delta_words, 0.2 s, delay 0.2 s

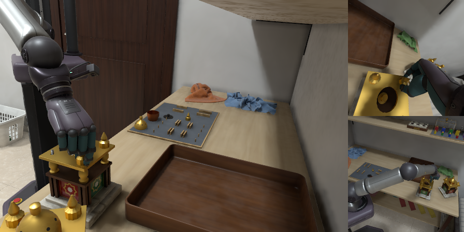R -181 303 481, 0 100 1, 74 0 -68, 9, tips 15 30 125, 16 64 125, 7 45 63, -10 42 56, -22 41 51. Camera 472, 3 37 93, 100 -8 0

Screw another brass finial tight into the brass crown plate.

R right 1 open 7t493497500i506504500m500500503r500498503l500499502
